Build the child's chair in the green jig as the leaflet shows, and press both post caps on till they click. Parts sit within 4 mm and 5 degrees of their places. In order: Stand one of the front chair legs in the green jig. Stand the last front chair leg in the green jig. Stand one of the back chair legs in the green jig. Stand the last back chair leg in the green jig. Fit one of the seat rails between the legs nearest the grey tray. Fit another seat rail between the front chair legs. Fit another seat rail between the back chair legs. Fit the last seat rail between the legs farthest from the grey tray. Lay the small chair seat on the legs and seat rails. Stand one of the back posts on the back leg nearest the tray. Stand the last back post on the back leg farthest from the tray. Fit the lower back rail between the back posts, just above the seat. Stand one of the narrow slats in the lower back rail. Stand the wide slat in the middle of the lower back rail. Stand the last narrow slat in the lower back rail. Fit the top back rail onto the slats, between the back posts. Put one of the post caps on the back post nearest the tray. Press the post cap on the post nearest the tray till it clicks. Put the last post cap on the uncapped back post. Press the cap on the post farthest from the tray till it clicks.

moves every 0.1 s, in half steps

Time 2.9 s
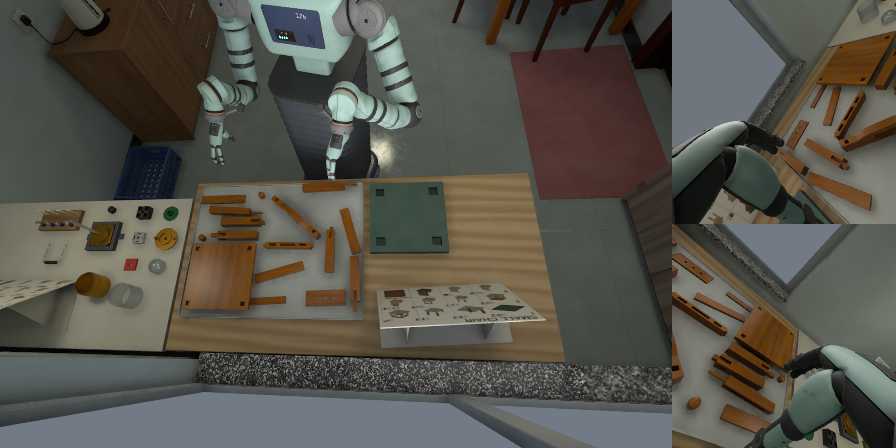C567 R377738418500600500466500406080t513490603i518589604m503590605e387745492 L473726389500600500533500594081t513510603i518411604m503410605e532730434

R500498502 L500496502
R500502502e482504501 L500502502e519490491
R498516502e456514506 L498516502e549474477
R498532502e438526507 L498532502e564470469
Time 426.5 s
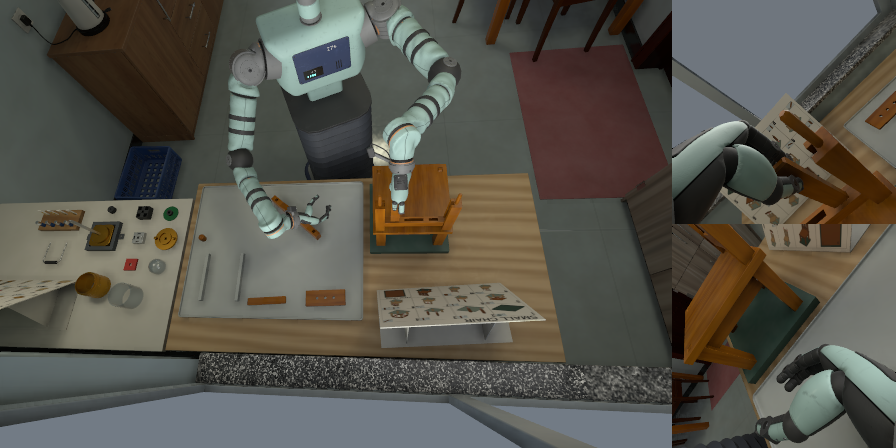C567 R455771379548516586560565455042t512512605i518567606m503567605e384749417 L515721348499600494500506600004t513471604i518455606m503454605e554694436

L501508504
L500508502
L500504502
hold
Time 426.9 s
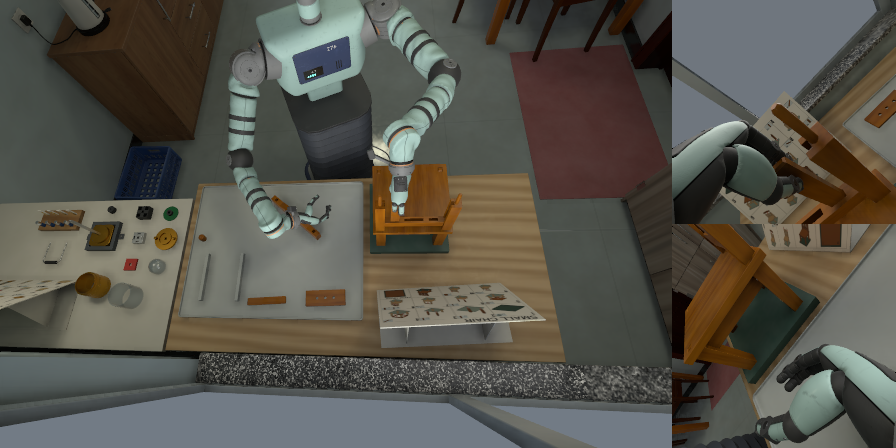C567 R455771379548516586560565455042t512512605i518567606m503567605e384749417 L514723348499600494500506600003t513471604i518455606m503454605e554695436

hold
Lt501491497i499508497
Lt500497499i500503499m500501499
Lt500501500i500499500m500499500
Lt500501500i500498500m500498500
Lt500502500i500498500m500498500
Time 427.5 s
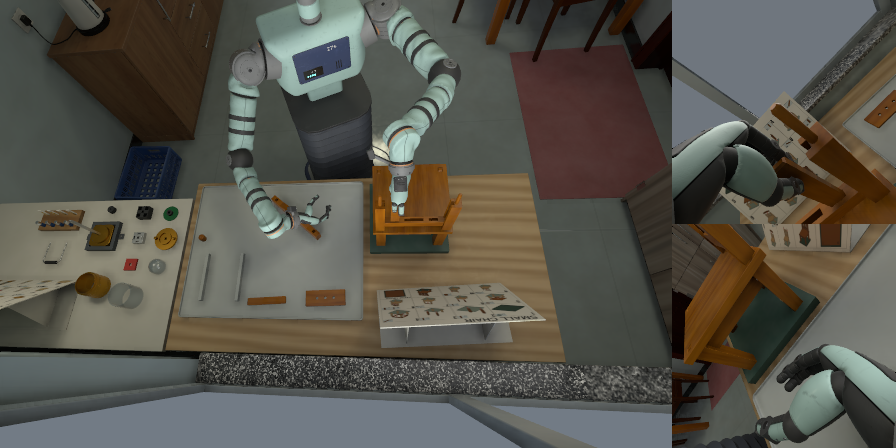C567 R455771379548516586560565455042t512512605i518567606m503567605e384749417 L514723348499600494500506600007t512472605i518453606m503452605e554695436

Lt500502500i500498500m500497500
Lt500505500i500493500m500494500
Lt500507500i500489499m500492500
Lt500504500i500491499m500493500
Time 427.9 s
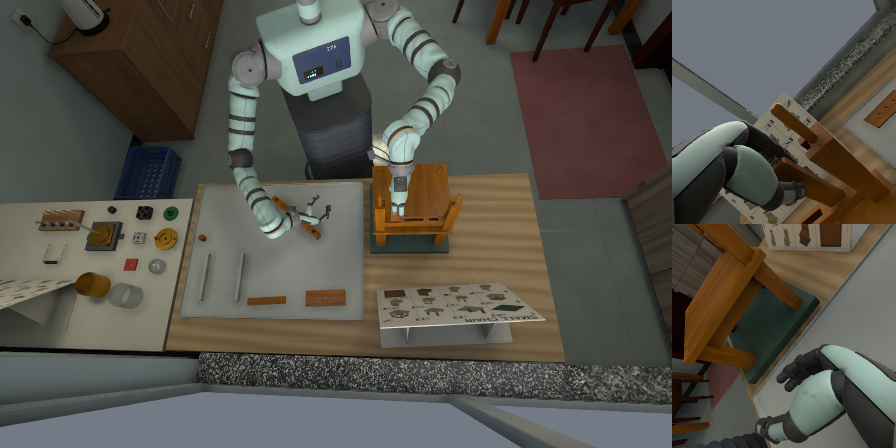C567 R455771379548516586560565455042t512512605i518567606m503567605e384749417 L514723348499600494500506600019t512478605i518446606m503446605e554695436

hold
hold
hold
hold
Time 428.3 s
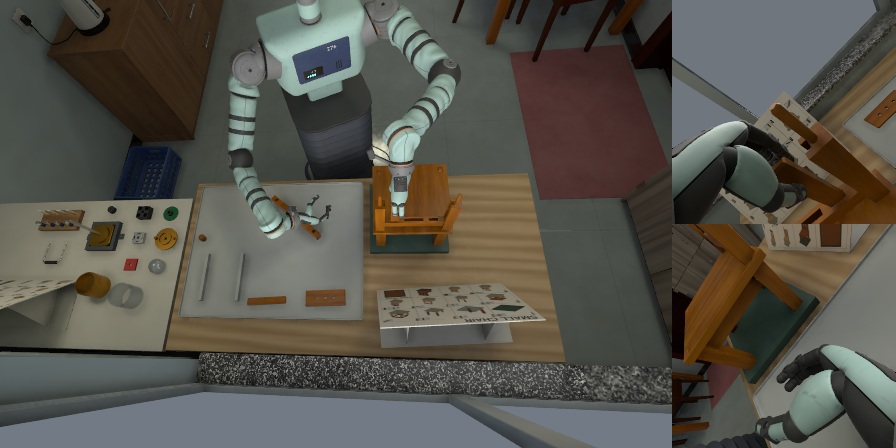C567 R455771379548516586560565455042t512512605i518567606m503567605e384749417 L514723348499600494500506600023t512478605i518443605m503443605e554695436

hold
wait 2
L501494504
L501480504
L501462506
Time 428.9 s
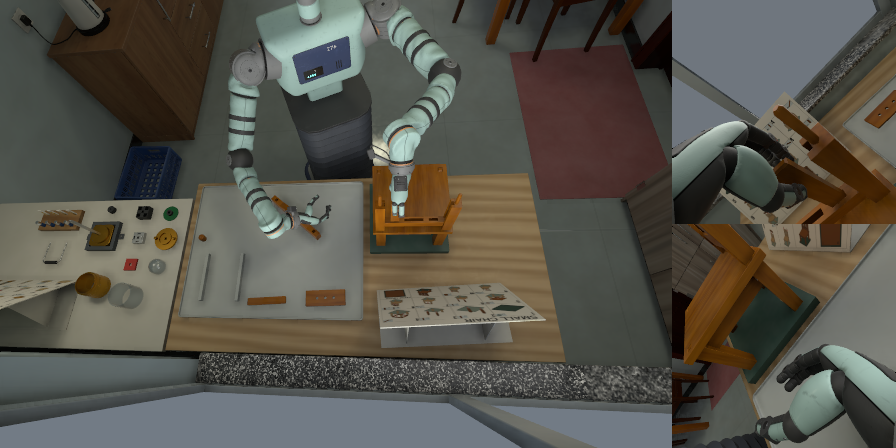C567 R455771379548516586560565455042t512512605i518567606m503567605e384749417 L514722348499600494500506600023t512478605i518443605m503443605e554694436

L501446506500500498500
L501438506
L501448508
L501464506
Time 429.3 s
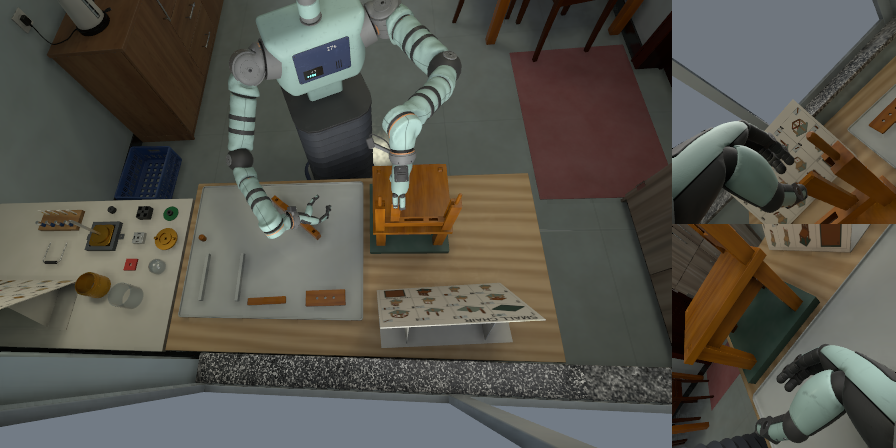C567 R455771379548516586560565455042t512512605i518567606m503567605e384749417 L515710349500600494501506600023t512478605i518443605m503443605e553688436

L501480504
hold
hold
hold
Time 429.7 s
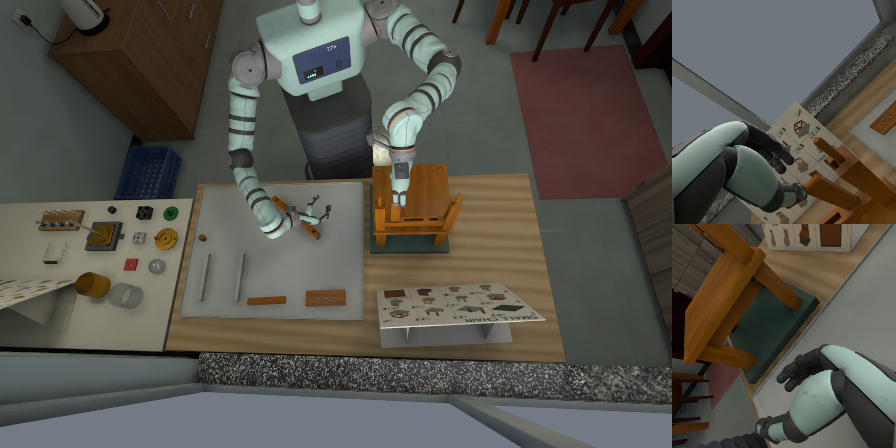C567 R455771379548516586560565455042t512512605i518567606m503567605e384749417 L515708349500600494501506600023t512478605i518443605m503443605e553687436

R484498496495502505500t501496500i500504500m500505500 L508498519500498502500
R465500487491506509500t501490500i500510500m500510500 L517498537497498504500
R444502478486508514500t500485500i500515500m500515500 L529496558497498506500
R427506472483510522500e465484503 L540496576497496508500
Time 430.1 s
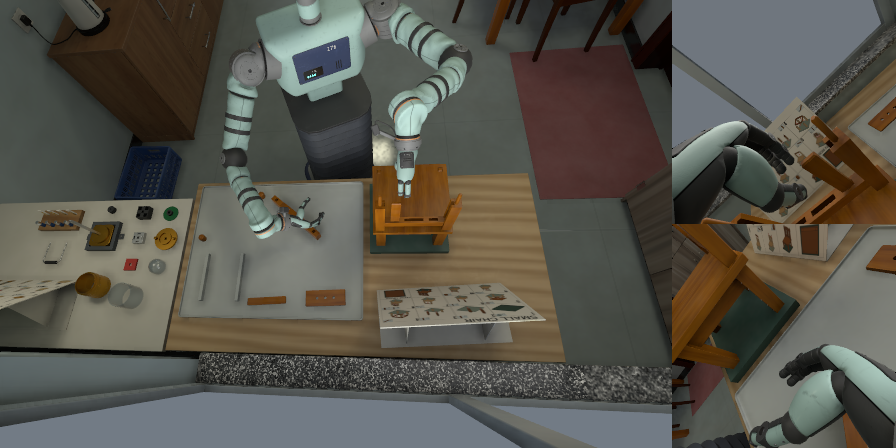C567 R445772374550527582552567446065t513501605i518578606m503578606e379747418 L519708358497600492498508600023t512478605i518443605m503443605e561688441

R412508466478512525500i500507499e461482507 L555498586497492510500
R404508461474514527500e457480508 L569502588495490507500
R401508459474514529500e459478509 L580504583493488505500
R399508458476514529500e462480509 L587506576494486503500
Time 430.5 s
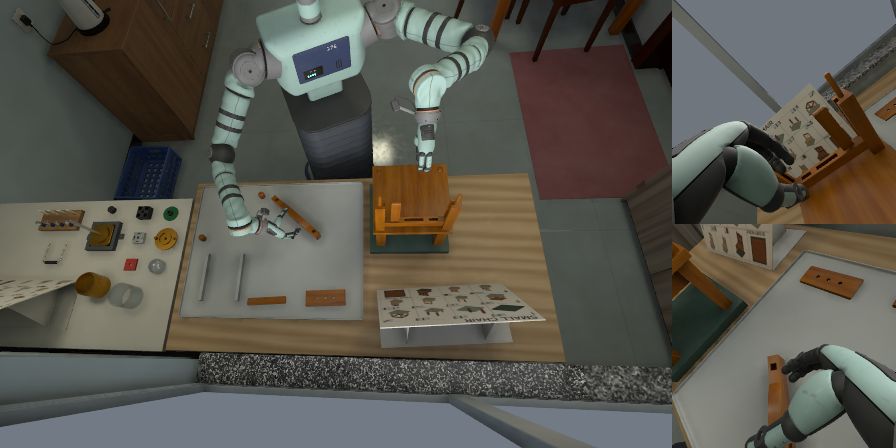C567 R423776365550551570532564430073t512496605i518583605m503582605e369743420 L535709376493599485489514598023t512478605i518443605m503443605e580690458

R399510458476516529500 L592504569494484501500
R401510459474516529500 L594504565492484499500
R401510459474514529500 L597504563492484497500
R401510459474514529500 L597504561493482493500
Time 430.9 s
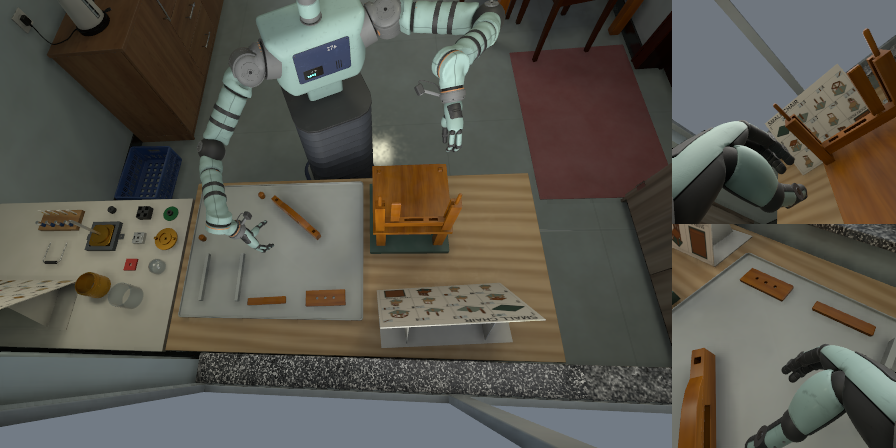C567 R401779354544573552510554416073t512496605i518583605m503582605e362739422 L556710390497597478478521595023t512478605i518443605m503443605e591690480

R404510461476514529500 L597502557493482491500
R408510464476514527500 L598500555493482489500
R421508469479512523500e493500507 L598502551492480485500
R437506475483510520500 L599500547492478483500
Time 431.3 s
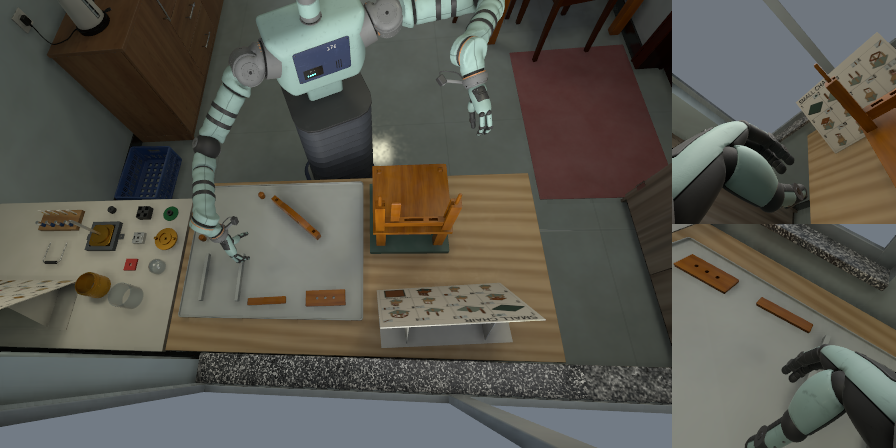C567 R382782346533587536493540409073t512496605i518583605m503582605e358737425 L578711401510595472466530589023t512478605i518443605m503443605e594685501

R456506482488506515500 L598498539494480481500
R471504488490504511500 L593498530495480479500
R487500494 L580498519494482481500
R496498499 L565498511496486483500
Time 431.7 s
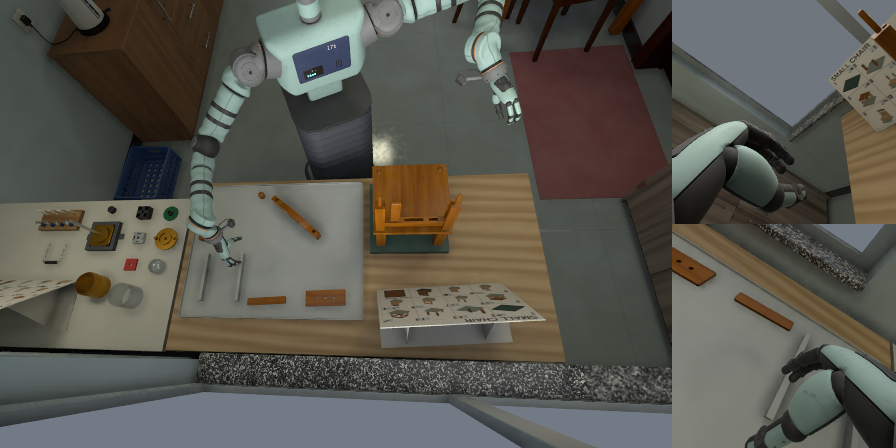C567 R376783343529591530488535407073t512496605i518583605m503582605e358737425 L598711406527592470459539583023t512478605i518443605m503443605e593680511

L548496506498490486500
L532496504497492490500
hold
L504498503
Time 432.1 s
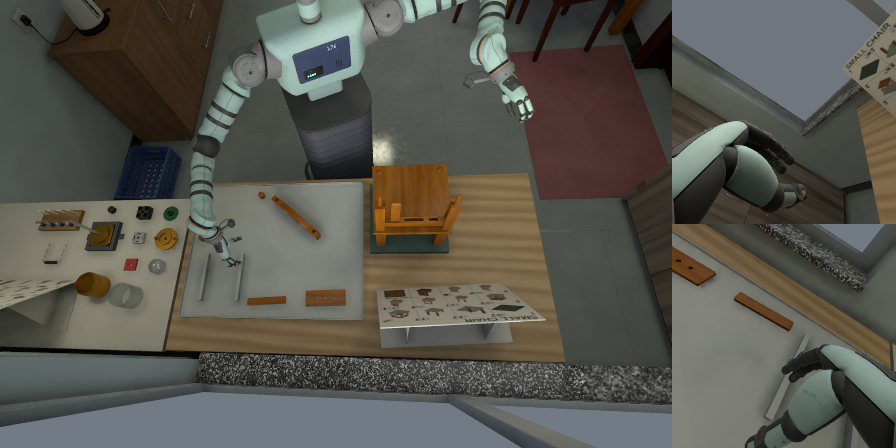C567 R376783343528591530488535407073t512496605i518583605m503582605e357737425 L604711407534589471458542580023t512478605i518443605m503443605e593680512

hold
hold
B500501501
B501509510
R502496502 B504524525
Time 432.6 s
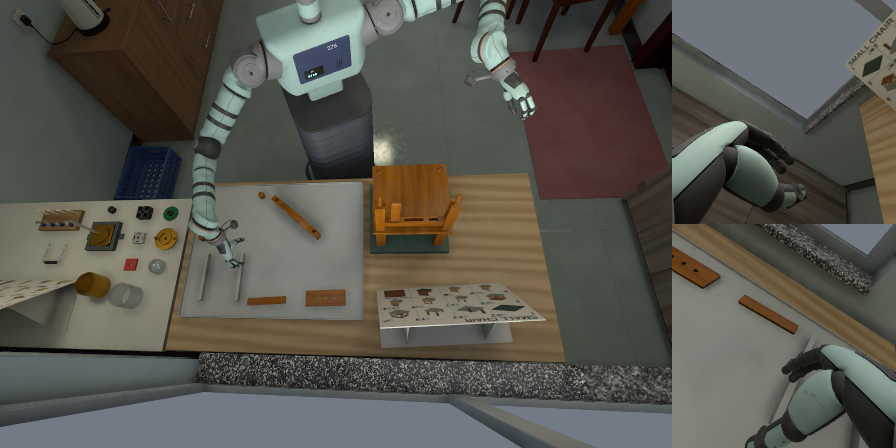C567 R381784342528591531490535407073t512496605i518583605m503582605e360737424 L607710410535589472456543579023t512478605i518443605m503443605e594681514

B505537539
L523508508500500502500 B505544546
B505542544
L499496506 B504531533
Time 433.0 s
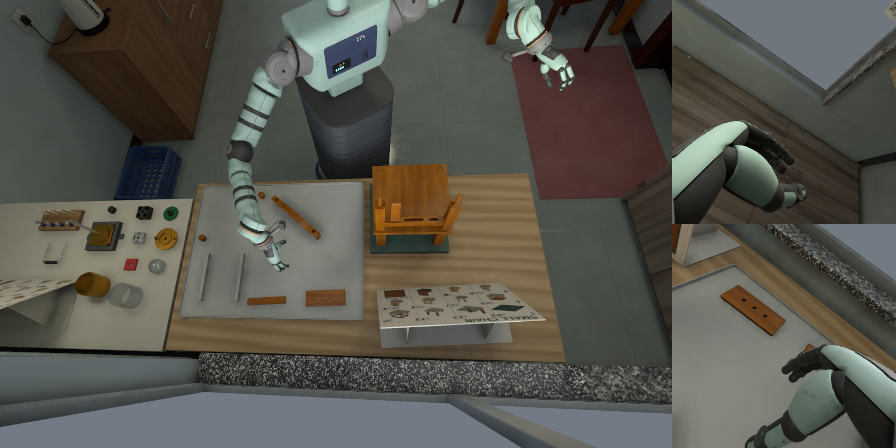C567 R423782337522591534502534406073t512496605i518583605m503582605e387737416 L640712435537590476446542573023t512478605i518443605m503443605e608680535

B503516518
B505510512
B513516522
B521527537
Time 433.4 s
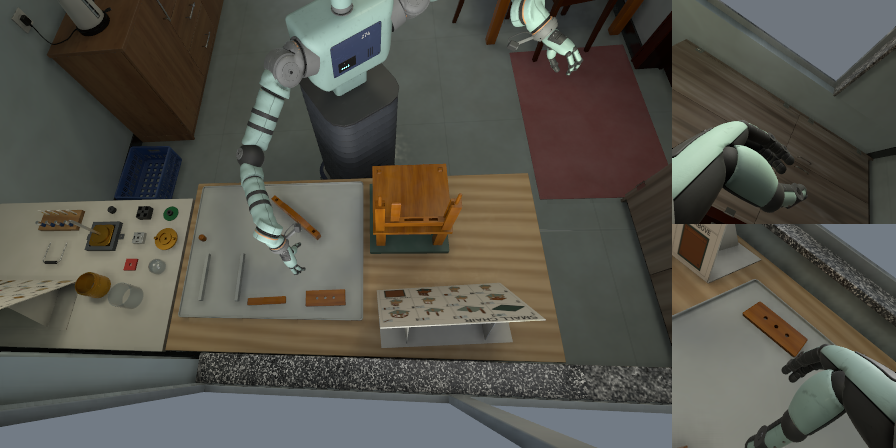C567 R437784333523591536509535407073t512496605i518583605m503582605e401737411 L644708444541589479443543569023t512478605i518443605m503443605e614681543

B526534545
B527534544
B522527536
B512515520
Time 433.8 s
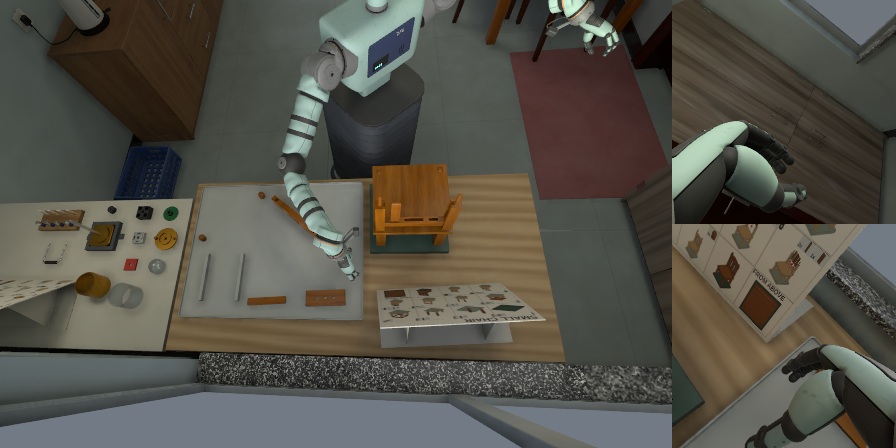C567 R481783327515591538519535408073t512496605i518583605m503582605e431737398 L676714462540590484433541562023t512478605i518443605m503443605e625681557

hold
hold
hold
hold
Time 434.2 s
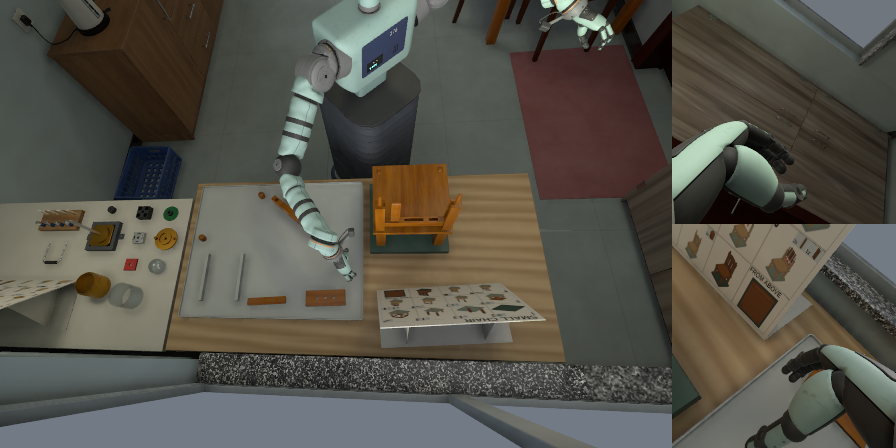C567 R476784327517591538520535408073t512496605i518583605m503582605e433737398 L669709462543589484434543562023t512478605i518443605m503443605e626680558

hold
hold
hold
hold
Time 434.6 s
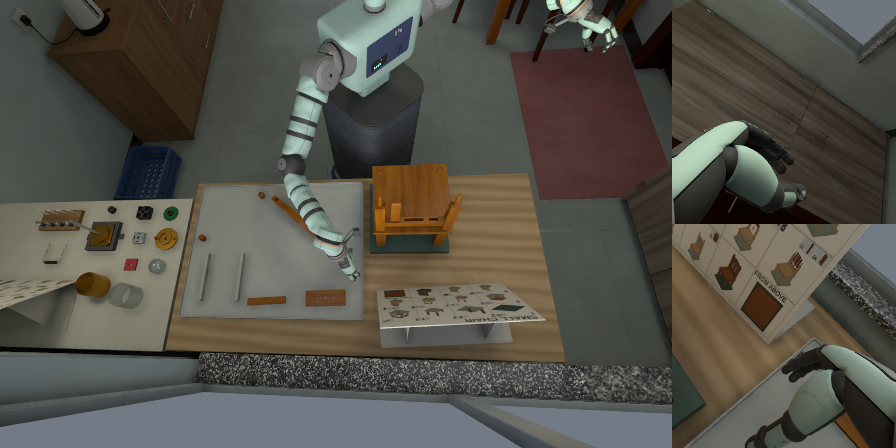C567 R479783327516591538520535408073t512496605i518583605m503582605e433737398 L672711462542589484434542562023t512478605i518443605m503443605e626680558

hold
R496498500
R491500491496502503500
R480500481490504506500
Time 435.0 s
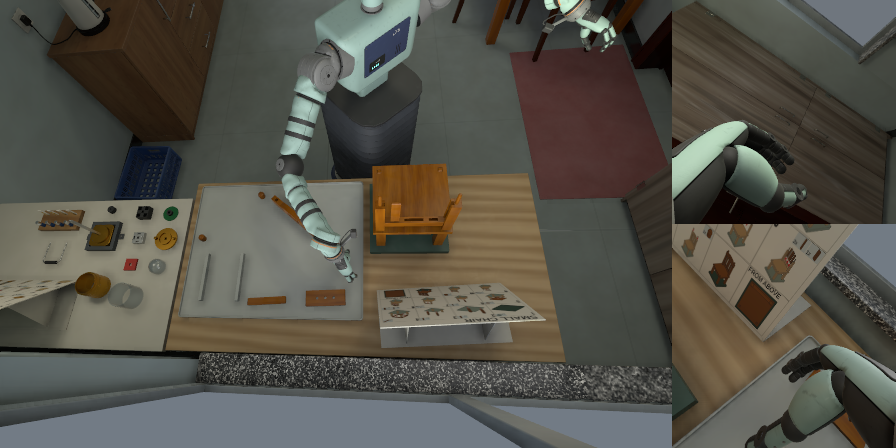C567 R477784326516592537519534408073t512496605i518583605m503582605e433737398 L671711462542589484434542562023t512478605i518443605m503443605e626681558

R466502469485506508500
R449506458479510510500
R435510447475512514500
R428512439471512517500
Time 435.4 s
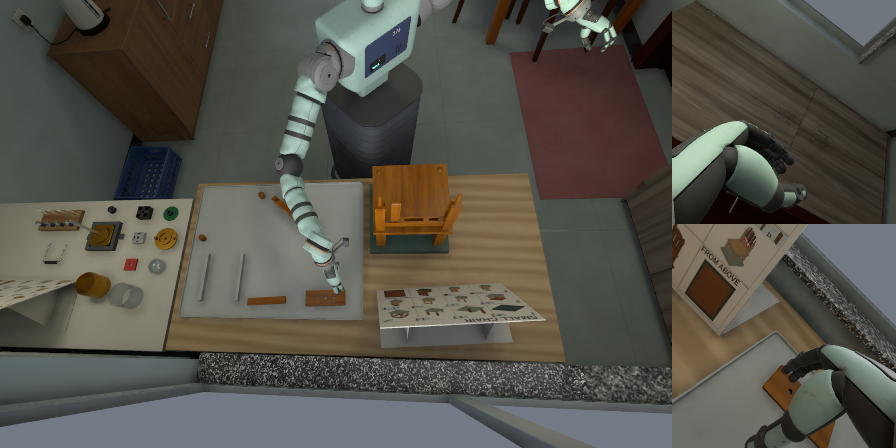C567 R464786314509598520509519402073t512496605i518583605m503582605e433736397 L671711462542589484434542562023t512478605i518443605m503443605e626680558

R432512440469512516500
R440512447473512513500
R453520460478510511500
R468528475485506508500
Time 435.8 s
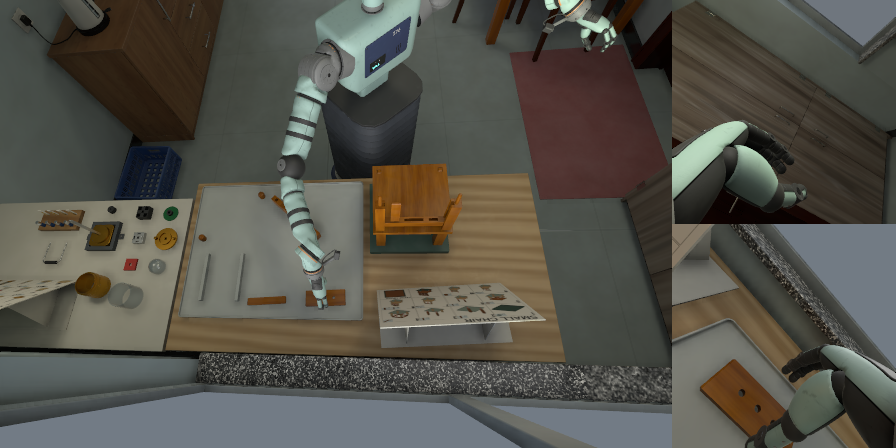C567 R452791302501600502500502400073t512496605i518583605m503582605e435735396 L672711462542589484434542562023t512478605i518443605m503443605e626681558

R484528487
R495522497496502503500
R499510502
hold
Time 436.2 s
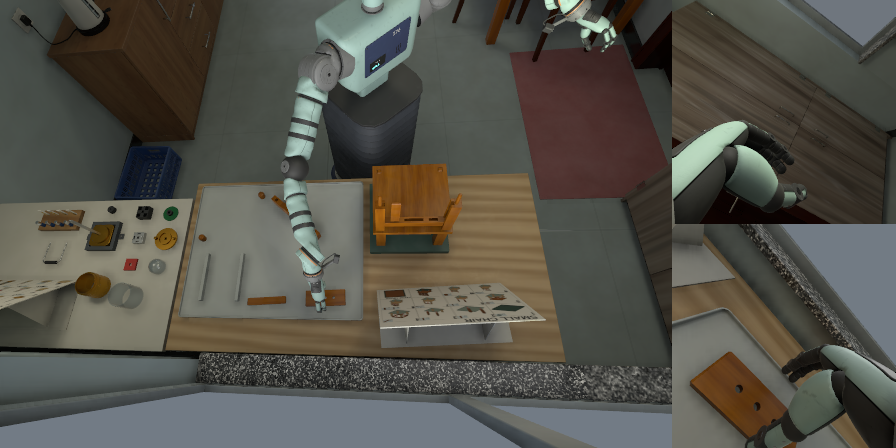C567 R451795301500600500499500400073t512496605i518583605m503582605e437736395 L671711462542589484434542562023t512478605i518443605m503443605e626680558

R501498503
hold
hold
hold
R499508502
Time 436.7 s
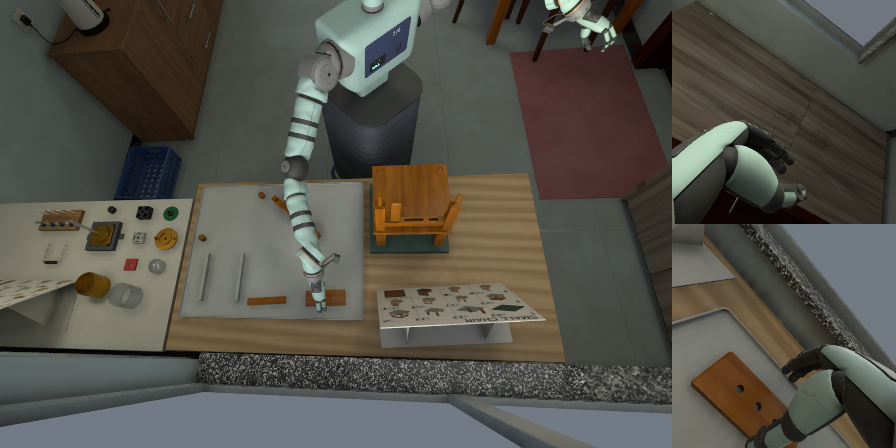C567 R451795301500600500499500400073t512496605i518583605m503582605e437736395 L672711462542589484434542562023t512478605i518443605m503443605e626681558

R501522503
R500526504
R500526504
R501520503
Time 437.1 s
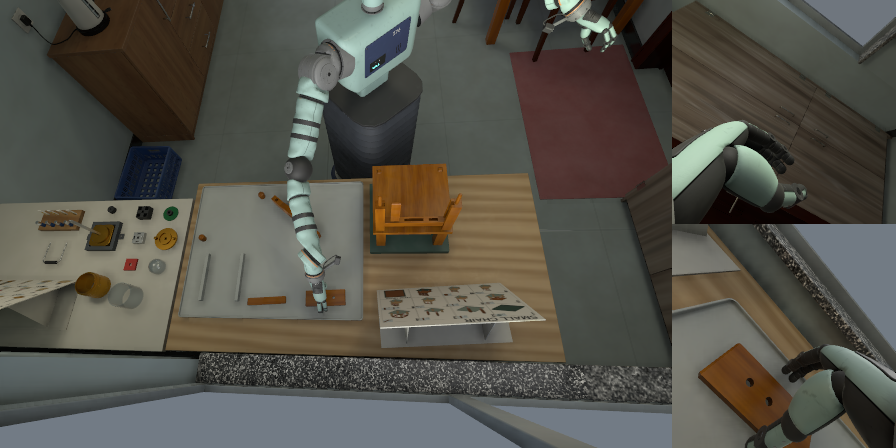C567 R451801301500600500499500400073t512496605i518583605m503582605e440738395 L672711462542589484434542562023t512478605i518443605m503443605e626681558

R499512502
R499506502
hold
hold
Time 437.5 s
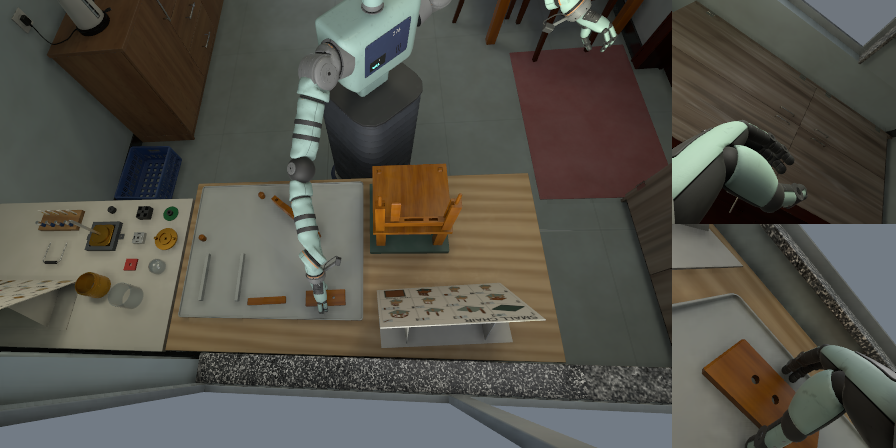C567 R451803301500600500499500400073t512496605i518583605m503582605e442738394 L672711462542589484434542562023t512478605i518443605m503443605e626680558

Rm501501500
Rt500501500i500496500m501497500
Rt500504500i500494500m501495500
Ri500494500
Ri500494500m500495500
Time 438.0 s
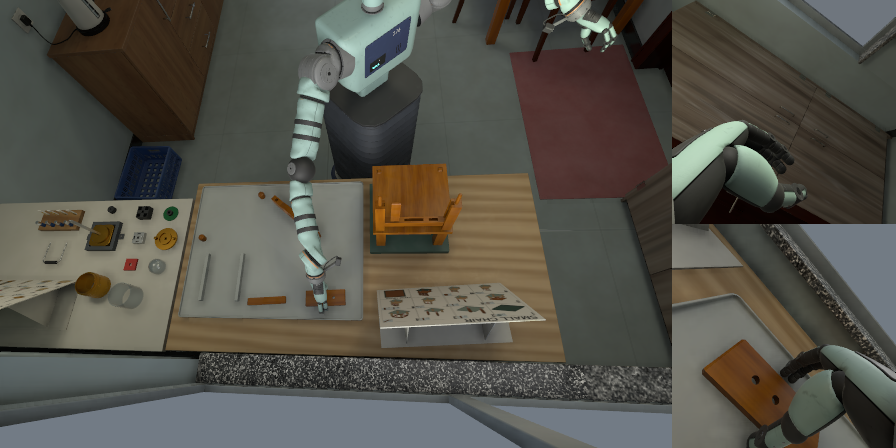C567 R451803301500600500499500400066t512499605i518577605m504580605e442738394 L672711462542589484434542562023t512478605i518443605m503443605e626681558

Rt500503499i500494500m500495500
Rt500503499i500494500m500495500
Rt500504500i500494500m500495500
Rt500506500i500494500m500495500
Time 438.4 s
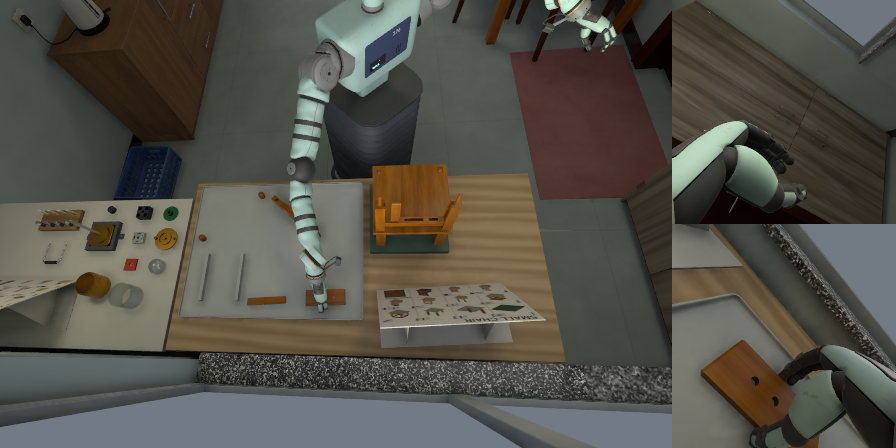C567 R451803301500600500499500400057t512503604i518570605m504575605e442738394 L672711462542589484434542562023t512478605i518443605m503443605e626681558

Rt500506500i500495500m500495500
Rt500501500i500500501m500495500
Rm500495500
Rm500495500
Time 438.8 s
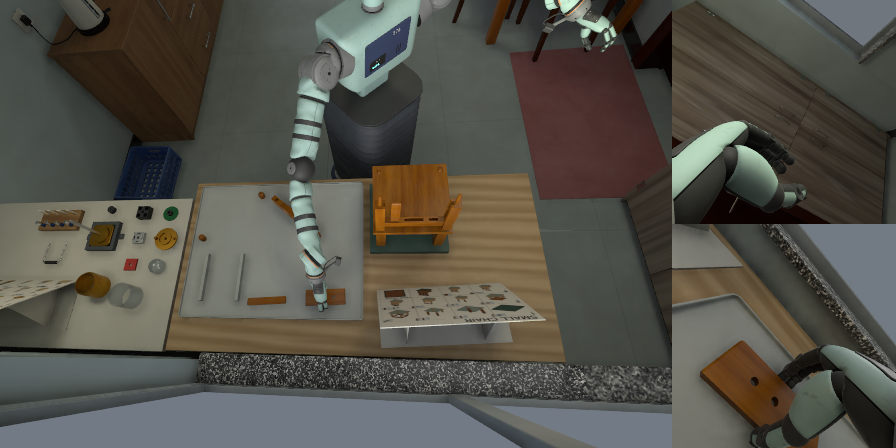C567 R451803301500600500499500400054t512503604i518570606m504570605e442738394 L672711463542589484434542562023t512478605i518443605m503443605e626681558

Ri500501499m500495500
Rt501505500i500499499m500500501
Rt501510500i500496499m499500500
Rt501515500i500493500m500499500
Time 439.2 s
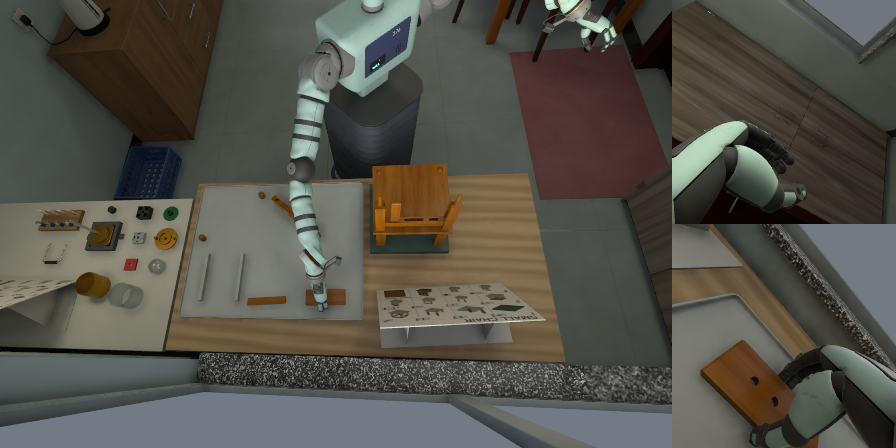C567 R451803301500600500499500400052t513504604i518569605m504569605e442738394 L672711462542589484434542562023t512478605i518443605m503443605e626681558

Rt500515500i500493500m500497500
Ri500491500m500495500
hold
Rm500494499
Rt500514499
R499496502 Lt500502500i500498500m500498500
R498482504 Lt500505500i500495500m500495500
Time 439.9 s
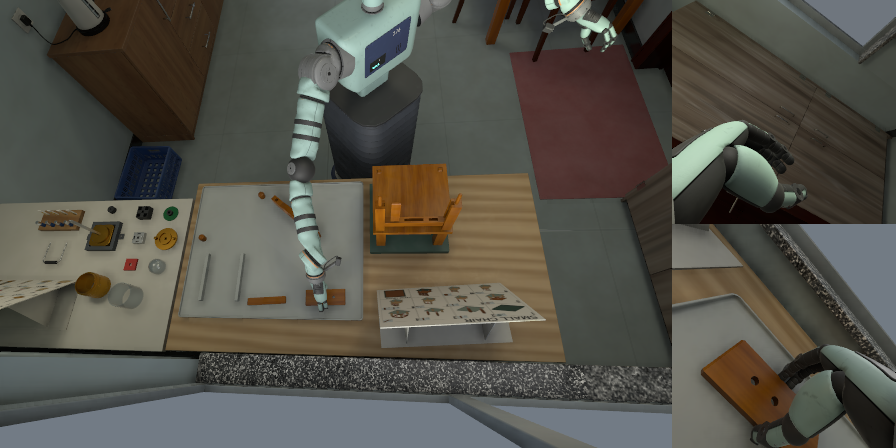C567 R451803301500600500499500400051t513505605i518569606m503569605e442738394 L672711462542589484434542562024t512479605i518442605m503443605e626681558

R500464504
R499440511501498498500 Li500497500
R500420522
R503416547503494495500
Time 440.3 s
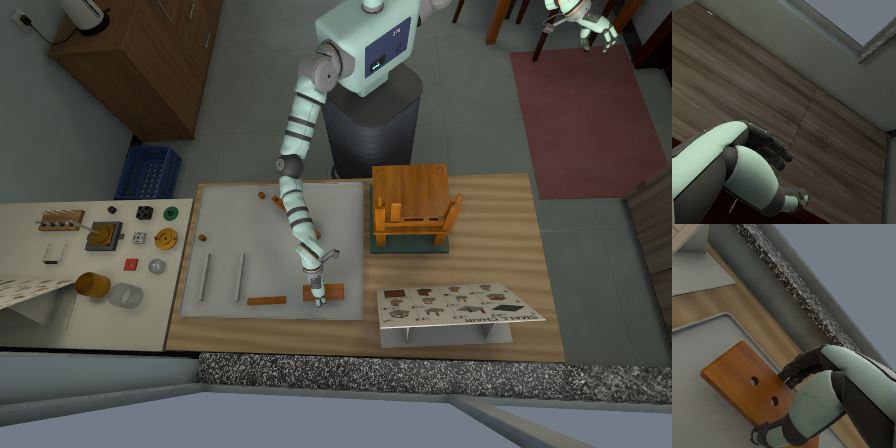C567 R452789305501600500500500400051t512505604i518569606m503569605e433737398 L671711462542589484434542562033t512483605i518438605m503438605e626680558

R507422571505492491500
R508426585505490489500
R510428590505488489500
R512432591507488490500
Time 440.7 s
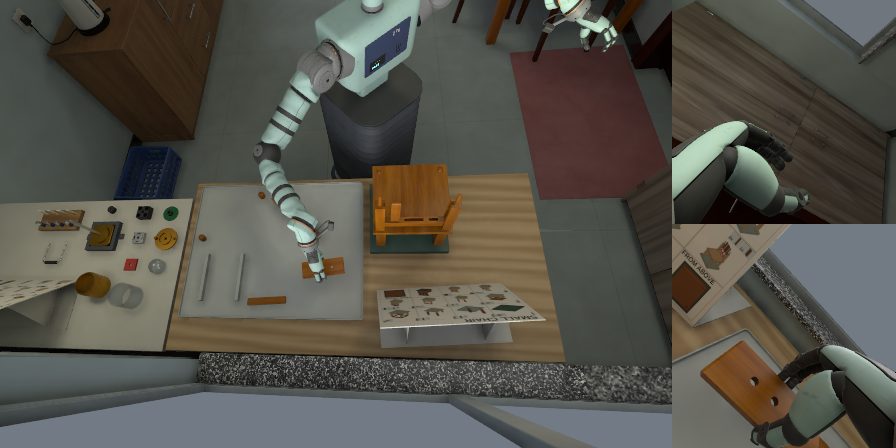C567 R453775321507600502507502400051t512505604i518569606m503569605e414733409 L671711462542589484434542562033t512483605i518438605m503438605e626681558

R516434591508488488500
R519434591508488488500
R522434590508488488500
R529436589509486487500
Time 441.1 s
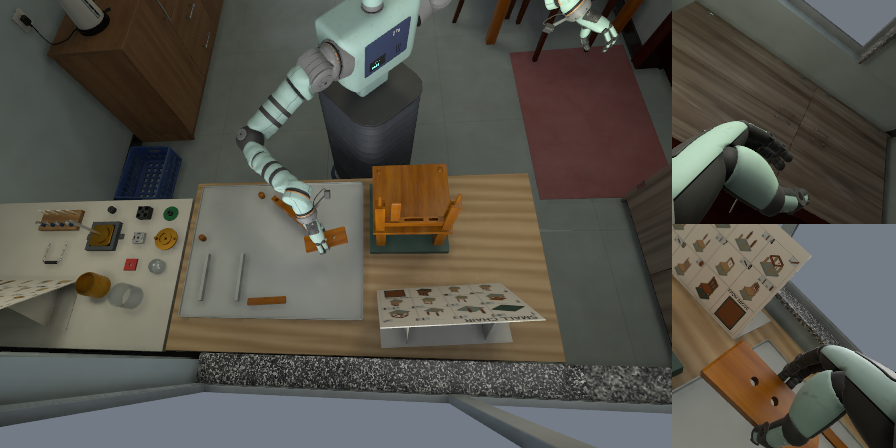C567 R459760343515599508517505402051t512505604i518569606m503569605e402725419 L671711462542589484434542562033t512483605i518438605m503438605e626681558

R536438588509486487500
R541440586509486487500
R548442583510484485500
R556446580510482485500
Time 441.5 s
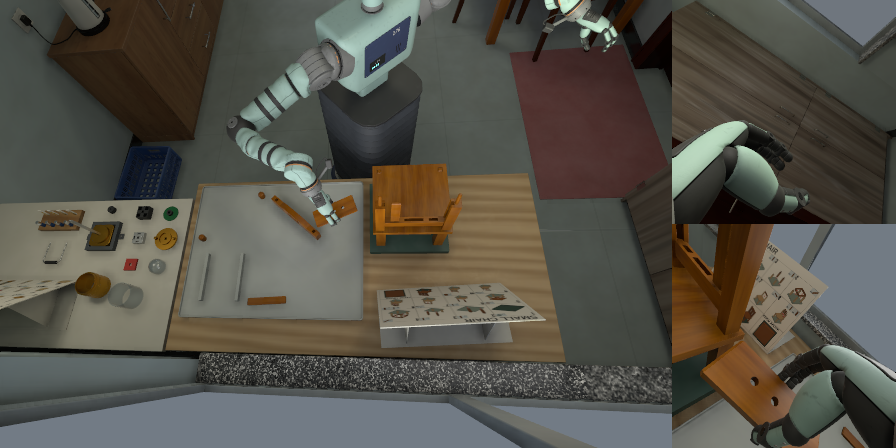C567 R469747362523596516529509405051t512505604i518569606m503569605e396719424 L671711462542589484434542562033t512483605i518438605m503438605e626681558

R563448579510482485500e496486498
R567450575509484482500
R572454570509484482500
R578458567509482482500
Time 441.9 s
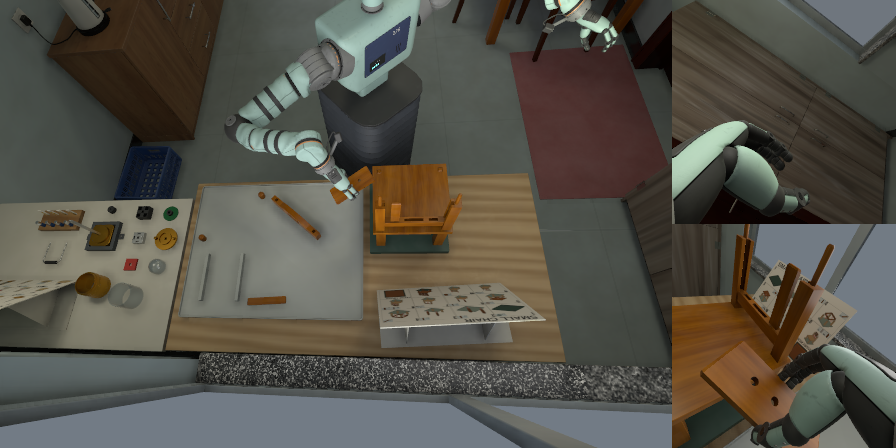C567 R482739376531592523540510409051t512505604i518569606m503569605e396715422 L672711462542589484434542562033t512483605i518438605m503438605e626681558

R584460563509482482500 L496496500500502500500
R587464558509482482500e531474448 L486498493497508501500
R591468555509480482500e535476444 L470500485497516501500
R593472550509482482500e545472438 L447500471495528502500
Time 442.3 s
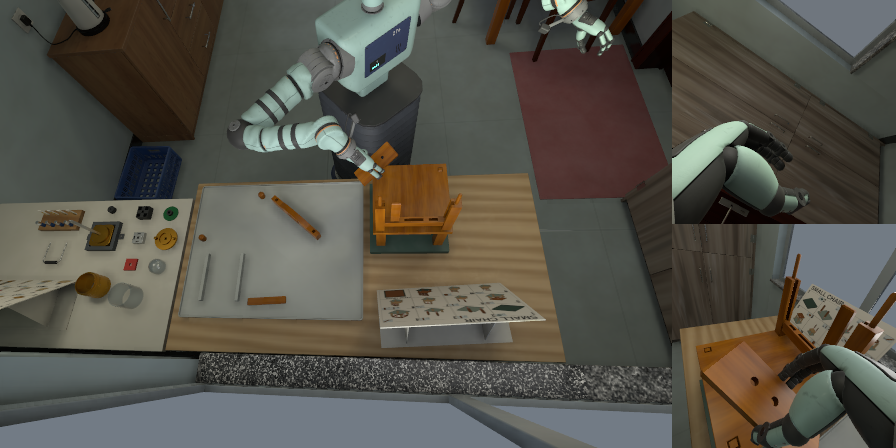C567 R505731391538586535555510417051t512505604i518569606m503569605e402708411 L667711459540589479439543567033t512483605i518438605m503438605e626681558

R597476543509482482500e560482432 L430500457492540503500
R601482536510482480500e572516429 L418502449491548504500
R605486527508484480500e589548431 L410502443491552504500
R609494520507484481500e603570438 L408506439491554504500
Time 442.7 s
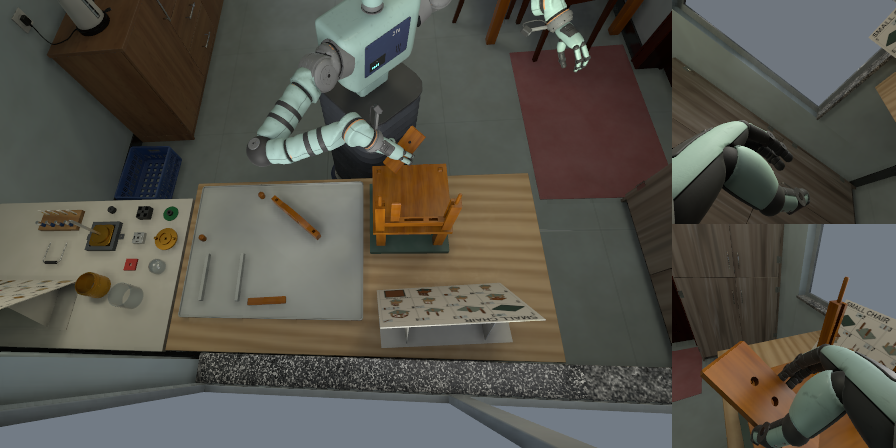C567 R527728398543578546566508425051t512505604i518569606m503569605e418710396 L648712447527588462465546582033t512483605i518438605m503438605e627682557

R610500514508484484500e610574451 L408504437488554505500
R611506507508486484500 L408504439488554505500
R612510501506486483500 L407504441488554505500
R610516496506486485500 L407502441488554505500
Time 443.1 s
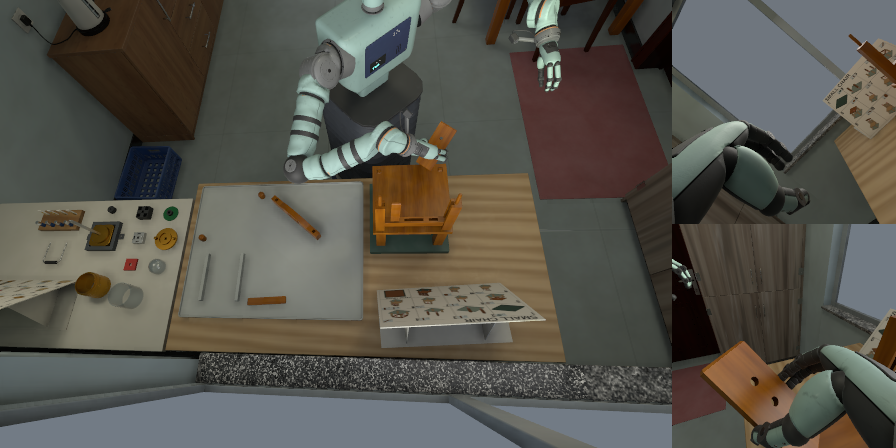C567 R552731399544570556575505434051t512505604i518569606m503569605e443725387 L627714432505585448498552585033t512483605i518438605m503438605e631689550

R607520489505488487500 L406502438489554503500
R600522484505490487500 L407504437489554503500
R595522481504492488500 L407504437490554506500
R581520483503494490500 L408504437490552506500
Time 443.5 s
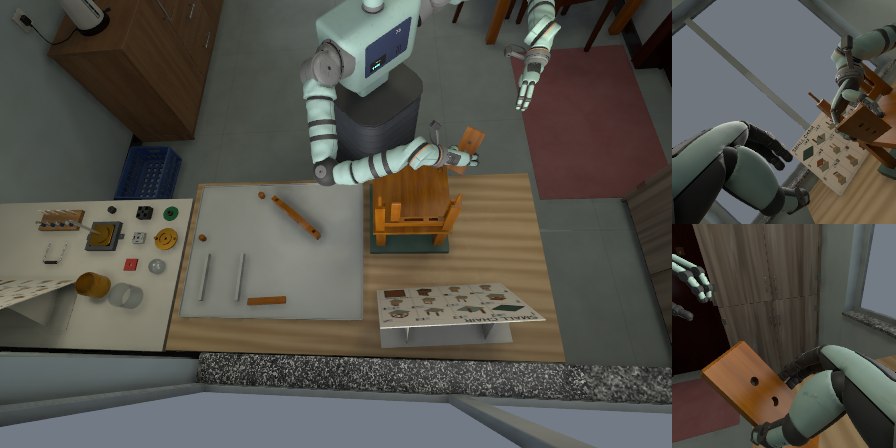C567 R574736396544565562581501441051t512505604i518569606m503569605e464733388 L607715418481581445529558576033t512483605i518438605m503438605e635698533

R565516488500494491500 L415506443489548503500
R547510492500496491500 L429512450492536503500
R530504495 L448520460495524502500
R513500497501500498500 L466522474
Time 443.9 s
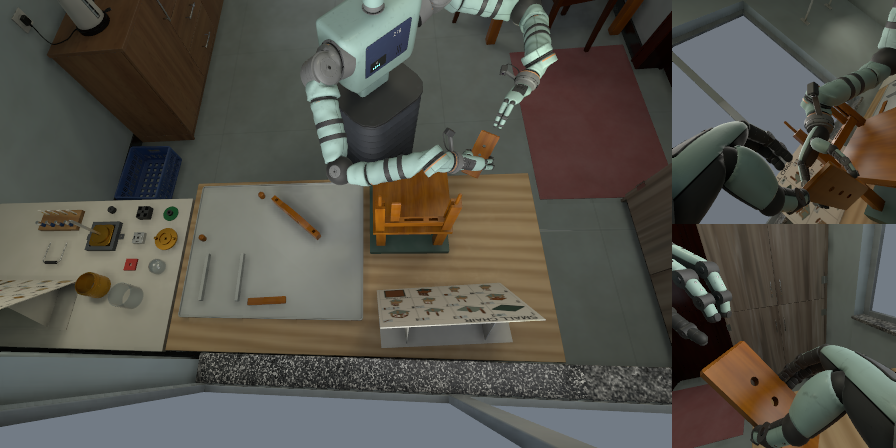C567 R584739394545562564583498444051t512505604i518569606m503569605e474735390 L593720408466578448545562564033t512483605i518438605m503438605e633713515

L481520484
R499496502 L492510494500500500500
hold
hold
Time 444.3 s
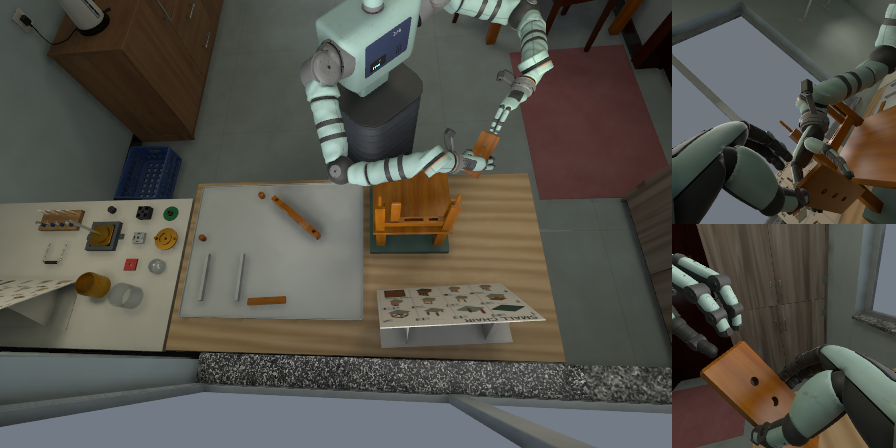C567 R584739394545562564583498444051t512505604i518569606m503569605e475735390 L592722406466578448546562564033t512483605i518438605m503438605e632716513

L492514498499498502500
L488528494498496504500
L486530488499496502500
L485528486
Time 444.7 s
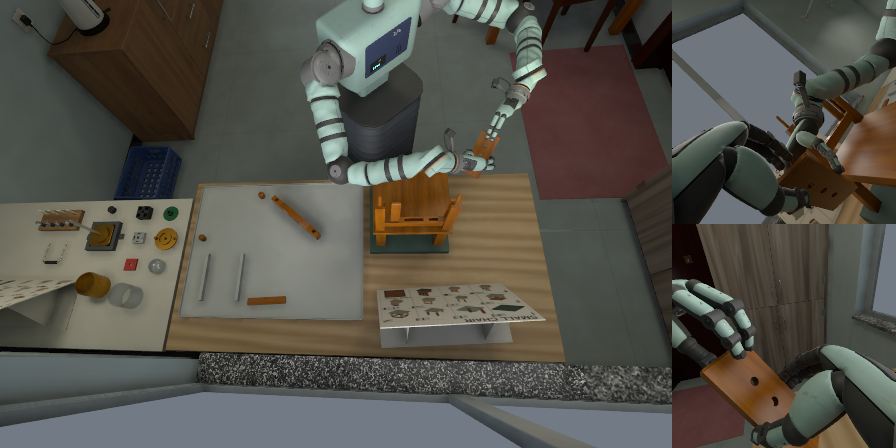C567 R584739394545562564583498444051t512505604i518569606m503569605e475735390 L589728404465577447543563564033t512483605i518438605m503438605e631719512

L487522486
L489514490
hold
L497498501
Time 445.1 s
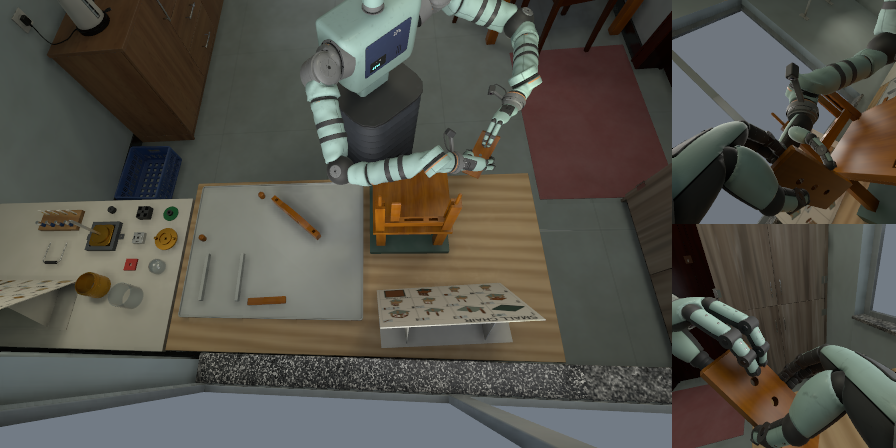C567 R584739394545562564583498444051t512505604i518569606m503569605e475735390 L588731402466577447543563564033t512483605i518438605m503438605e629722509

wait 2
Lt501494500i500505500m500505500
hold
Lt500494500i500505500m500505500
Lt500495500i500505500m500505500
